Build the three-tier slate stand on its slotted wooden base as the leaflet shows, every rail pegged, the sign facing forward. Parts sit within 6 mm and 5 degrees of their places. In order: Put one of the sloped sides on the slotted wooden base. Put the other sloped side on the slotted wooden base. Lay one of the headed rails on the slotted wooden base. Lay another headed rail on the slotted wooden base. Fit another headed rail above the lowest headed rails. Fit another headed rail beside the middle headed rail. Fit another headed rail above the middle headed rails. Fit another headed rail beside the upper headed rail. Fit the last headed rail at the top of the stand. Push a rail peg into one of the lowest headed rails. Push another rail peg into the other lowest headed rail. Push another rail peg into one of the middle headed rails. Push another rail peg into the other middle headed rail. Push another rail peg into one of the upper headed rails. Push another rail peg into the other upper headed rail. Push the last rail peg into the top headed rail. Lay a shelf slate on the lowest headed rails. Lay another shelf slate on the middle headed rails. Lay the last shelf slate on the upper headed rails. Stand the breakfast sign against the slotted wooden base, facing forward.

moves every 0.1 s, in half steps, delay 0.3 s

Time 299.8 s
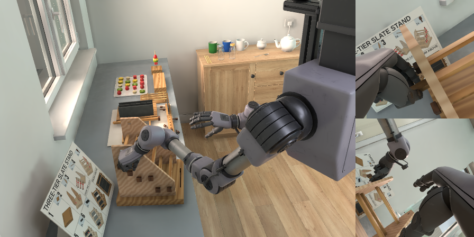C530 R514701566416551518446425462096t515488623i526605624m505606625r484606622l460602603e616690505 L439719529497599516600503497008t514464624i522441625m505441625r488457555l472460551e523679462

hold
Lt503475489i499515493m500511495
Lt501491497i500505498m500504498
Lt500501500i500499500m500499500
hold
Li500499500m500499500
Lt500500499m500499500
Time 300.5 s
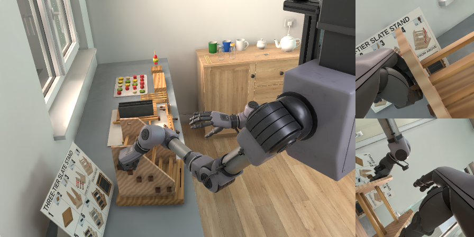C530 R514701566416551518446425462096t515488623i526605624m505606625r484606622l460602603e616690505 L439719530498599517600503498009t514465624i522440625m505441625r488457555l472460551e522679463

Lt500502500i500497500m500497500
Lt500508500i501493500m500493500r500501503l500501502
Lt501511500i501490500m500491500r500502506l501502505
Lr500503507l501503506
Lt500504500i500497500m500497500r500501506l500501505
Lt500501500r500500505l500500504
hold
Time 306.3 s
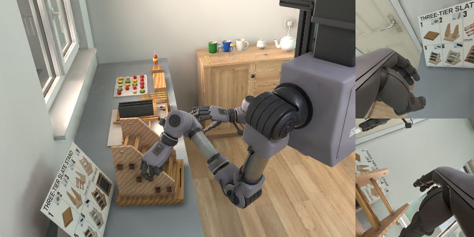C530 R514701578416551516447425461096t515488623i526605624m505606625r484606622l460602603e617690521 L467697493493599513578497562032t515477624i523430625m505430625r489460566l473462559e543692459

B538465508
B541462509
B542461510
B544460510
B546458510
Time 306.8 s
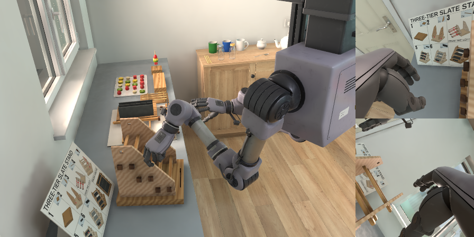C530 R512701601415551514448425460096t515488623i526605624m505606625r484606622l460602603e617690546 L468697514493599513576497564032t515477624i523430625m505430625r489460566l473462559e545692481

B549456511
B550454511
B552453512
B553452512
B554450512
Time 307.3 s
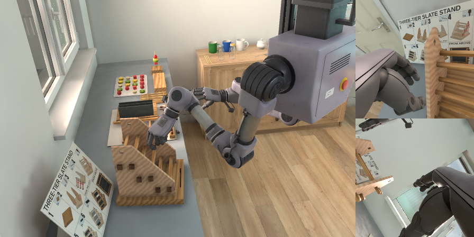C530 R510701631415551511449425458096t515488623i526605624m505606625r484606622l460602603e616690579 L469697542492599513574497567032t515477624i523430625m505430625r489460566l473462559e547692512

B556449512
B557448513
B558448513
B557448513
B557448512
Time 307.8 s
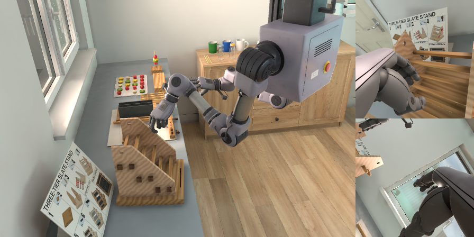C530 R506701664414551507451425456096t515488623i526605624m505606625r484606622l460602603e614690617 L468697574492599513571497570032t515477624i523430625m505430625r489460566l473462559e547692547

B556449512
B557448513
B557448513
B557448513
B555450512
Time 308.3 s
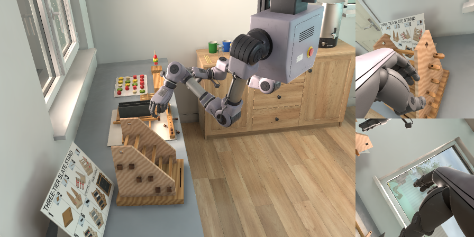C530 R499701701414551503453425454096t515488623i526605624m505606625r484606622l460602603e610690659 L466697609491599512567497574032t515477624i523430625m505430625r489460566l473462559e546692586

L500500496500500500500 B555451512
B553452512
B550454511
L501500498 B549455511
B548456511
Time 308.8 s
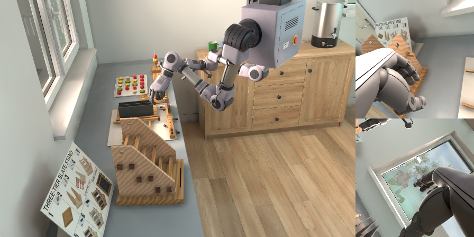C530 R491701736414551499456425451096t515488623i526605624m505606625r484606622l460602603e603690699 L462697643491599512564497577032t515477624i523430625m505430625r489460566l473462559e543692623

B546458510
B544460509
B542462509
B541463510
B538465509
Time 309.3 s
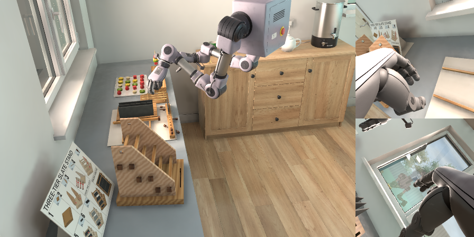C530 R482701767414551495458425450096t515488623i526605624m505606625r484606622l460602603e596690735 L457697673490599512561497579032t515477624i523430625m505430625r489460566l473462559e540692656

B534468508
B532470507
B530473506
B527475506
B524478505
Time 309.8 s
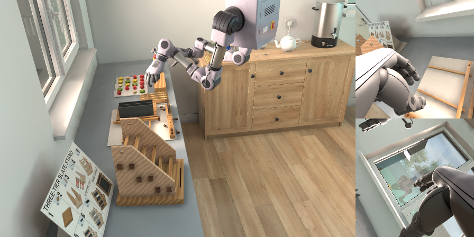C530 R475701789414551493459425448096t515488623i526605624m505606625r484606622l460602603e590690762 L453697694490599511558497581032t515477624i523430625m505430625r489460566l473462559e535692682

B520481505
B517484504
B514487503
B511490502
B508493502
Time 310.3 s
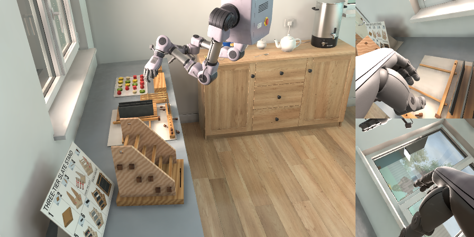C530 R470701806415551491460425447096t515488623i526605624m505606625r484606622l460602603e585690781 L450697710489599511557497582032t515477624i523430625m505430625r489460566l473462559e532692699

B505496501
hold
hold
hold
hold
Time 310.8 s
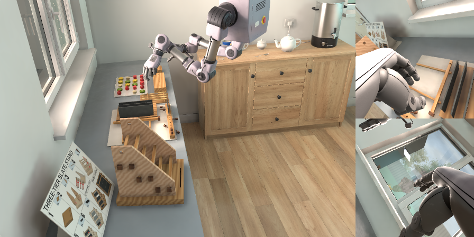C530 R467701813415551490461425447096t515488623i526605624m505606625r484606622l460602603e583690788 L448697717489599511556497583032t515477624i523430625m505430625r489460566l473462559e531692706

hold
L501522496500490500500t500498500i500502500m500502500
L503548493500480500500t500496500i500504500m500504500
L505570487501472498500t500496500m500504500
L504580484503468499500t500496500i500504500m500504500
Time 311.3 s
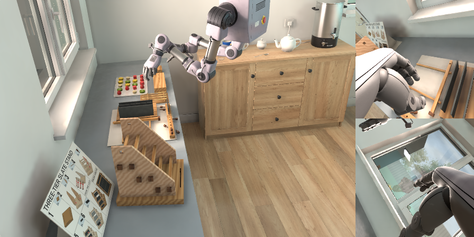C530 R467701813415551490461425447096t515488623i526605624m505606625r484606622l460602603e583690788 L448697717489599511556497583032t515477624i523430625m505430625r489460566l473462559e531692706

L502584484503466499500t500496500i500504500m500504500
L504586484503464499500t500498500i500501500m500501500
L505586487502464501500t501486496i500506498m500506497r500500498l500500499
L504586484502464501500t500499500i500501500m500501500r500500501l500500501
L504584484501466498500t501493498i500504499m500504499r500500499l500500499
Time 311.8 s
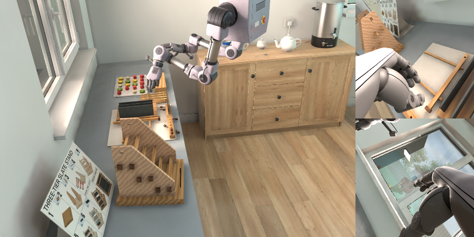C530 R467701813415551490461425447096t515488623i526605624m505606625r484606622l460602603e583690788 L449715714488599509533495594022t515472624i522435625m505435625r489460566l473462559e533693702

L504580484501466498500t499506502i500497501m500498502r500500501l500500501
L502568488503472499500t500499500i500501500m500501500
L503550493502480501500t499505502i500498501m500498501
L501528496500488500500t500503501
L501508498
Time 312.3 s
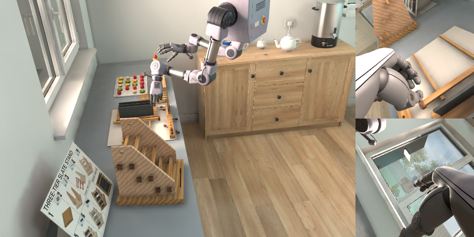C530 R467701813415551490461425447096t515488623i526605624m505606625r484606622l460602603e583690788 L450740709486599506498494600013t515466623i522438625m505438625r489460565l473462559e531693699

hold
hold
L500518500502500501500
L500540500
L502556501
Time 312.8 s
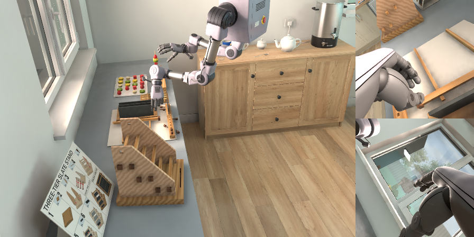C530 R467701813415551490461425447096t515488623i526605624m505606625r484606622l460602603e583690788 L450745708485599505491494599018t515469624i522437625m505437625r489460566l473462560e529693699

L502558501
L500552500
L500544500
L500534500
L500524500
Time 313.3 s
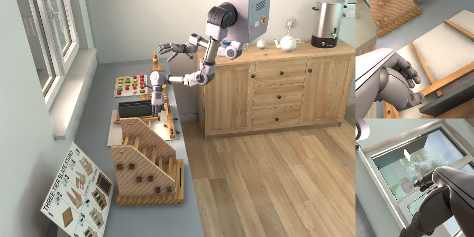C530 R467701813415551490461425447096t515488623i526605624m505606625r484606622l460602603e583690788 L450756709485599506491493599018t515470624i522437625m505437625r489460566l473462560e529693699

L500514500
hold
hold
hold
Lt500496500i500503500m500503500
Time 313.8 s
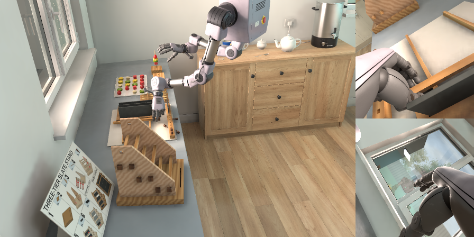C530 R467701813415551490461425447096t515488623i526605624m505606625r484606622l460602603e583690788 L450763708485599506491493599018t515470624i522437625m505437625r489460566l473462560e527692700

Lt500494500i500505500m500505500
hold
Lt500499500i500505500m500501500
Lt501492498i500503499m500503499l500500499
Lt502478491i499509496m500509495r500500498l500500498
Lt504466484i499515493m500515492r500500497l500500497
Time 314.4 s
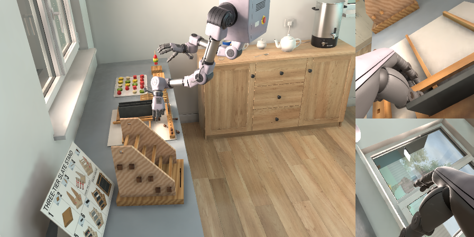C530 R467701813415551490461425447096t515488623i526605624m505606625r484606622l460602603e583690788 L450763709485599506491493599012t515467625i522440626m505440626r489460566l473462560e527692700

Lt505465482i499517492m500517491
Lt505467483i498518492r500500497l500500498
Lr500500497l500500498
Ll500500498
Lr500500497l500500498
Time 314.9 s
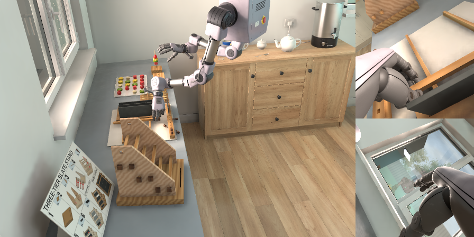C530 R467701813415551490461425447096t515488623i526605624m505606625r484606622l460602603e583690788 L450763708485599506491493599008t515463624i522441625m505440625r489460563l473462557e527692700

hold
Lt505468484r500499497l500499498
hold
hold
L500490500r500499499l500499498
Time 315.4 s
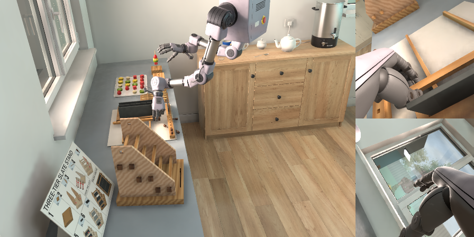C530 R467701813415551490461425447096t515488623i526605624m505606625r484606622l460602603e583690788 L450763708485599506491493599008t515463624i522440625m505440625r489460559l473462554e527692700

L500474500
L501452498500502500500
L500430496500504500500i498519492r500499499l500499499
L501416487500510500500
L500408477499522502500
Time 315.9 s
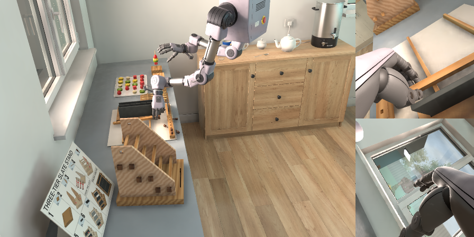C530 R467701813415551490461425447096t515488623i526605624m505606625r484606622l460602603e583690788 L450759709485599506491493599008t515463624i522440625m505441625r488458557l472460551e528692700

L500412468497530501500
L496418466497534503500
L488424470497536503500
L485430473497536503500
L481438476499534504500
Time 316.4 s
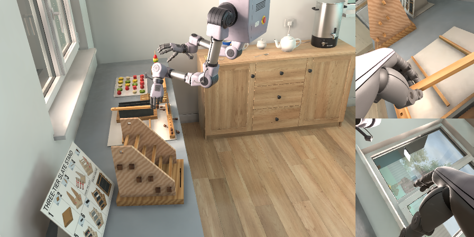C530 R467701813415551490461425447096t515488623i526605624m505606625r484606622l460602603e583690788 L450739704485599508505493600008t515463624i522440625m505441625r488457556l472460551e533694693

L480442480499534504500
L477444481499536502500
L473444481499536504500
L471446480499536504500
L472446483499536504500
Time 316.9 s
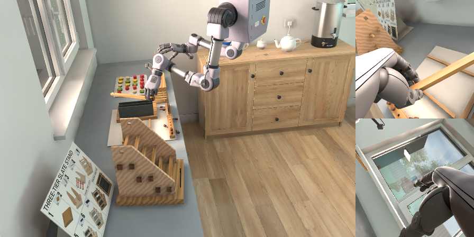C530 R467701813415551490461425447096t515488623i526605624m505606625r484606622l460602603e583690788 L446720697486598511540496591008t515463624i522440625m505441625r488457556l472460551e534695681

L474446484497534503500
L475446482499534504500
L477448483499532502500
L481452482499528502500
L487466489499520502500
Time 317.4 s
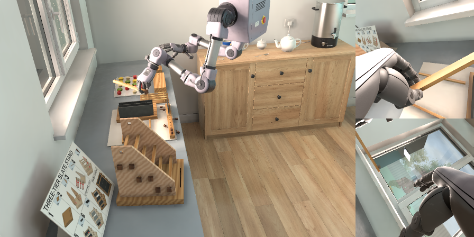C530 R467701813415551490461425447096t515488623i526605624m505606625r484606622l460602603e583690788 L439707693487598513565499576008t515463624i522440625m505441625r488457556l472460551e527691666

hold
hold
L499500502
hold
R500496500 L500494500
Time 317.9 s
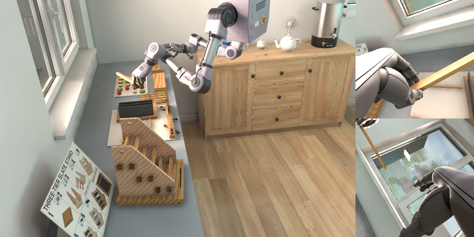C530 R467701813415551490461425447096t515488623i526605624m505606625r484606622l460602603e583690788 L435697689489598515580500560008t515463624i522440625m505441625r488457556l472460551e519682649

R500482500e500482500 L500482500e501482498
R500466500e500464500 L500466500e501464498
R498452499e500454500 L500452500e499452497
R500448500e499456497 L500448500e495452496
R500448500e499456497 L500448500e495452496
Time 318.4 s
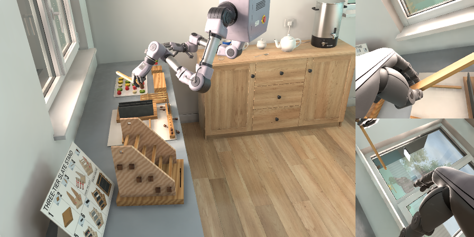C530 R467700813415551490461425447096t515488623i526605624m505606625r484606622l460602603e583689788 L435695689489598515580500560008t515463624i522440625m505441625r488457556l472460551e519681649

R500456500e500456500 L500454500500502500500e499456497
R500464500e500458500 L500464500e504458500
R500476500e501464503 L500478500e507468503
R500492500 L500492500
hold
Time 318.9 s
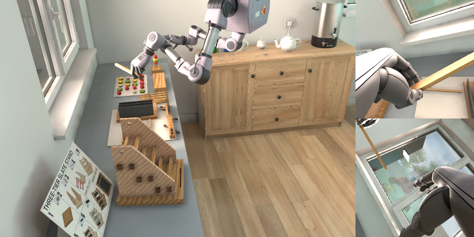C530 R467685813415551490461425447096t515488623i526605624m505606625r484606622l460602603e583677788 L435681689489598515580500560008t515463624i522440625m505441625r488457556l472460551e518669648

hold
hold
Lt505469485m500518491
B499501500
B497503499
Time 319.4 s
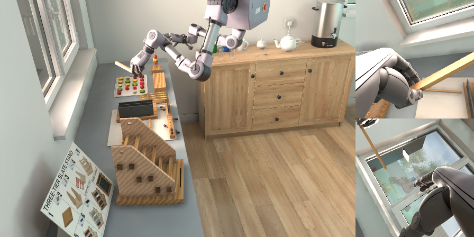C530 R467684813415551490461425447096t515488623i526605624m505606625r484606622l460602603e583673788 L435679689489598515580500560008t515463624i522440625m505441625r488457556l472460551e519665648

B494505499
B491508498
B488512497
B485515496
B481518495
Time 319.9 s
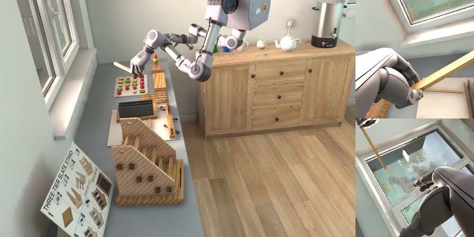C530 R467683812415551490461425447096t515488623i526605624m505606625r484606622l460602603e583673786 L435679688489598515580500560008t516463624i522440625m505441625r488457556l472460551e520665647

B478521495
B475524494
B472527493
B470529492
B467532492
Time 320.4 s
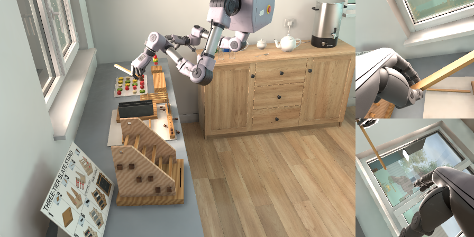C530 R471683800415551492460425448096t515488623i526605624m505606625r484606622l460602603e586673775 L438679677489598515581500558008t516463624i522440625m505441625r488457556l472460551e521665636

B464535491
B461537491
B459540490
B458542489
B456544489
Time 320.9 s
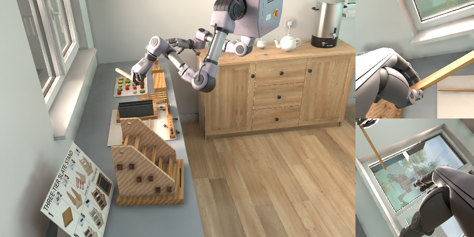C530 R477683782414551494458425449096t515488623i526605624m505606625r484606622l460602603e592673752 L440679660489598515583500556008t516463624i522440625m505441625r488457556l472460551e522665615

B454544489
B451546488
B450548487
B449550487
B448551487
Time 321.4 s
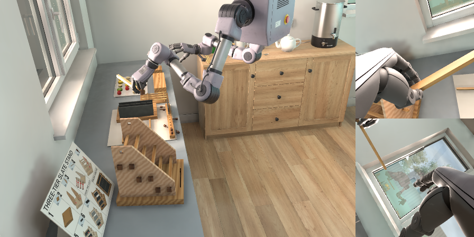C530 R486683752414551498456425451096t515488623i526605624m505606625r484606622l460602603e599673720 L444679631490598516585500552008t516463624i522440625m505441625r488457556l472460551e524665586

Lt503469485 B446553487
B446553487
B445554486
B445554486
B445553486
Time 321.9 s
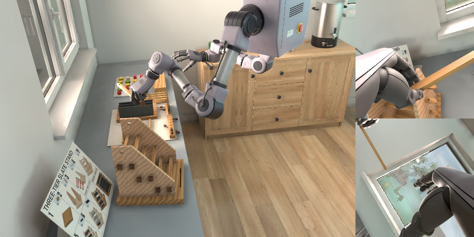C530 R494684722414551501454425453096t515488623i526605624m505606625r484606622l460602603e605673682 L446679604491598516587500549008t515463624i522440625m505441625r488457556l472460551e524665552

B444554486
B444555486
B446553487
B446553487
B446553487
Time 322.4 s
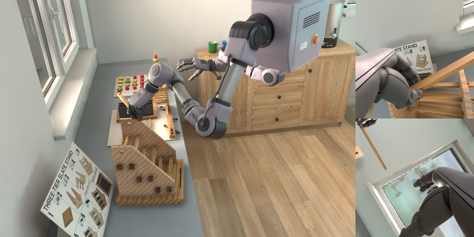C530 R501683686414551506452425455096t515488623i526605624m505606625r484606622l460602603e610673640 L447679571492598517590500544008t515463624i522441625m505441625r488457556l472460551e522665515

B447552487
B448550487
B449549487
B451548487
B452547488
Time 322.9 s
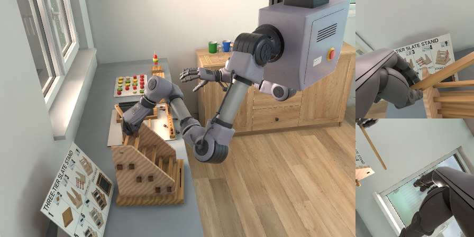C530 R506683648415551510449425458096t515488623i526605624m505606625r484606622l460602603e612673600 L446679535492598517592500539008t515463624i522441625m505441625r488457556l472460551e518665479

B454544489
B457541490
B459540490
B461538490
B464535491
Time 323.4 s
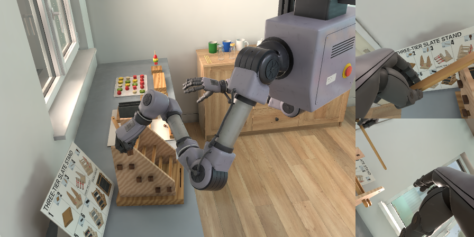C530 R509684619415551514448425460096t515488623i526605624m505606625r484606622l460602603e613673563 L444679509493598517594500535008t515463624i522441625m505441625r488457556l472460551e514665447

B465534491
Li498520491 B468531492
B471528493
B475525494
B477522494
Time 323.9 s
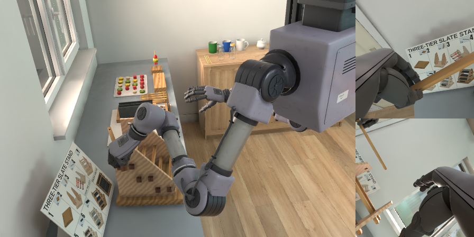C530 R510683592416551517446425462096t515488623i526605624m505606625r484606622l460602603e613673535 L442679484494598518595500532008t515463624i522441625m505441625r488457556l472460551e509665422

B480519495
B483516496
B486514496
B489510497
B492507498
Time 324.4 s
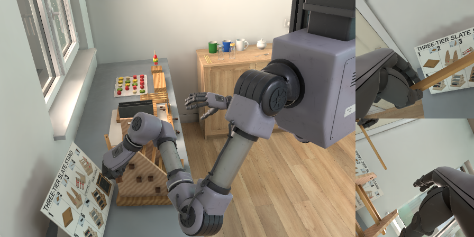C530 R511684577416551519445425463096t515488623i526605624m505606625r484606622l460602603e612673516 L440679470494598518596500530008t515463624i522441625m505441625r488457556l472460551e506665405

B496504499
hold
hold
hold
hold
